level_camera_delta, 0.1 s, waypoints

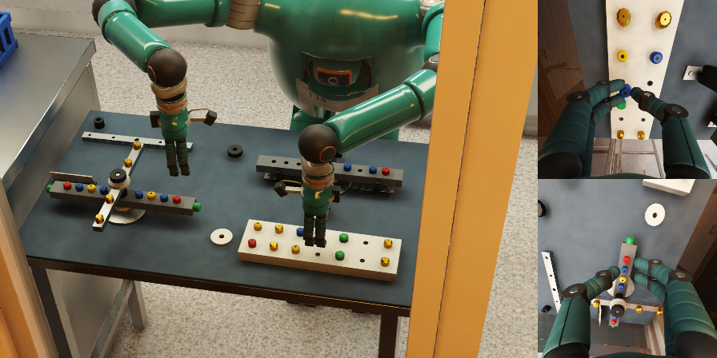R -222 1151 1351, 1 100 0, 3 0 -100, 19, tips 0 -19 146, 12 17 147, -12 17 147. L 52 1234 1218, 0 100 0, 22 0 98, 7, tips 0 13 145, 12 -12 146, -12 -11 146. Base. Camera 1303, -2 66 75, 100 4 0

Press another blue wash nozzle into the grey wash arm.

R501501501500500501501t500500500i500500500m500500500 L500480515500500500493t500493497i500506498m500505498 B500500500
